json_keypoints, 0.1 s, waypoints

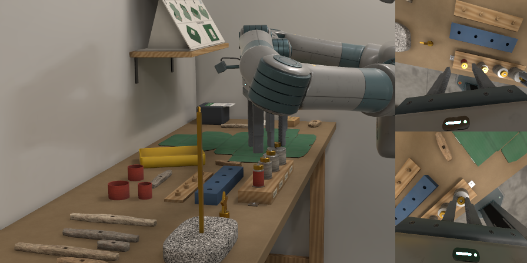R 407 39 895, 0 0 -100, -76 -65 0, 25. L 408 299 942, 0 0 -100, 37 -93 0, 67. Base. Camera 47 1859 1290, 31 -93 -19, -95 -31 -2
{"right": {"points": [407.2, 38.5, 1015.3, 424.5, 53.3, 895.4, 390.4, 24.5, 895.2]}, "left": {"points": [407.5, 299.4, 1062.1, 423.7, 258.6, 942.2, 391.7, 339.6, 942.0]}, "base": [0.0, 0.0, 0.000]}

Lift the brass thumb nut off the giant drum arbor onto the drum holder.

{"right": {"points": [407.2, 37.8, 1014.3, 409.2, 47.9, 894.3, 404.9, 28.4, 894.3]}, "left": {"points": [407.5, 299.0, 1062.5, 423.4, 258.7, 942.5, 391.8, 339.8, 942.6]}, "base": [0.0, 0.2, 0.000]}
